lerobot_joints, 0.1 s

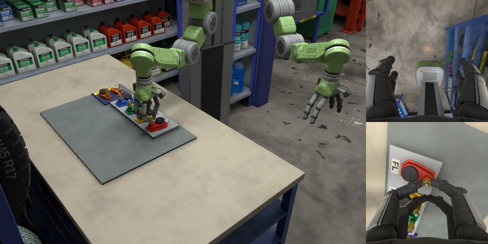R joints 62 -22 70 66 118 151 119, 261 -534 75, 0 0 -100, 45 -89 0, 10, tips 18 -13 146, 18 13 146, -18 6 143, -18 -5 143. L joints -15 43 -6 77 118 150 -137, 601 57 76, 0 0 -100, 0 -100 0, 126, tips 18 74 147, 18 -74 147, -18 -74 147, -18 74 147. Torso joints 751. Base. Camera 1335 -1005 826, -72 42 -55, 51 86 -1
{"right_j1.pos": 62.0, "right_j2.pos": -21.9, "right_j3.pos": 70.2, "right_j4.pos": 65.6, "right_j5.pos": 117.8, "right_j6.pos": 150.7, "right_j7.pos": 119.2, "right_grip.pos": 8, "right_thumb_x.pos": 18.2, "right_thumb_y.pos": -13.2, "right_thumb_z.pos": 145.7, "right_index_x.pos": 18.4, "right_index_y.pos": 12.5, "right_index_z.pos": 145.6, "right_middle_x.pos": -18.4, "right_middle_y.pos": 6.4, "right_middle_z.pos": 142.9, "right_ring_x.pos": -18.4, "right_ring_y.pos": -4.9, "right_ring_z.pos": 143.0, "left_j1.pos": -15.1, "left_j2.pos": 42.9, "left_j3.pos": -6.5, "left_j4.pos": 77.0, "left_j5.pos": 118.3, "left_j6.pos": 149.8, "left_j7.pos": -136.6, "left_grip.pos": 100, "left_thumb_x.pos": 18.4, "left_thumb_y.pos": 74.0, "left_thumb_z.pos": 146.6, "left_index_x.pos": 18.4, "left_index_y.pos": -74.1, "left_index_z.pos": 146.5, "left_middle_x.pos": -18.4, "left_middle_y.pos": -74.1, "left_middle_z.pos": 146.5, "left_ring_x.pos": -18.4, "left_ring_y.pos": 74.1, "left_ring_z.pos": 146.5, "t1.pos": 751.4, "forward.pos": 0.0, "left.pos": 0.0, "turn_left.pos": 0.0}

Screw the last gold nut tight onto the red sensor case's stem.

{"right_j1.pos": 61.6, "right_j2.pos": -22.7, "right_j3.pos": 68.2, "right_j4.pos": 69.5, "right_j5.pos": 115.3, "right_j6.pos": 153.6, "right_j7.pos": 147.0, "right_grip.pos": 0, "right_thumb_x.pos": 18.2, "right_thumb_y.pos": -0.8, "right_thumb_z.pos": 140.6, "right_index_x.pos": 18.4, "right_index_y.pos": -4.7, "right_index_z.pos": 138.2, "right_middle_x.pos": -18.4, "right_middle_y.pos": -4.0, "right_middle_z.pos": 138.0, "right_ring_x.pos": -18.4, "right_ring_y.pos": 5.3, "right_ring_z.pos": 137.2, "left_j1.pos": -15.1, "left_j2.pos": 42.9, "left_j3.pos": -6.5, "left_j4.pos": 77.0, "left_j5.pos": 118.4, "left_j6.pos": 149.7, "left_j7.pos": -136.5, "left_grip.pos": 100, "left_thumb_x.pos": 18.4, "left_thumb_y.pos": 74.0, "left_thumb_z.pos": 146.6, "left_index_x.pos": 18.4, "left_index_y.pos": -74.1, "left_index_z.pos": 146.5, "left_middle_x.pos": -18.4, "left_middle_y.pos": -74.1, "left_middle_z.pos": 146.5, "left_ring_x.pos": -18.4, "left_ring_y.pos": 74.1, "left_ring_z.pos": 146.5, "t1.pos": 751.4, "forward.pos": 0.0, "left.pos": 0.1, "turn_left.pos": 0.0}
